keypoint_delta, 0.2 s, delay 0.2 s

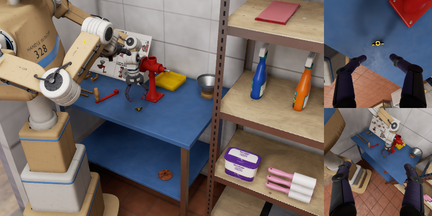R -213 599 1207, -12 63 77, 98 -7 20, 126, tips 0 -74 146, 0 74 147. L -154 1015 1546, 7 100 -4, 97 -5 22, 56, tips 0 36 146, 0 -36 146. Base. Camera 1104, -1 57 82, 100 2 0

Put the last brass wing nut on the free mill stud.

R499500500500500501500499501 L510505506478504516489496508t500500500
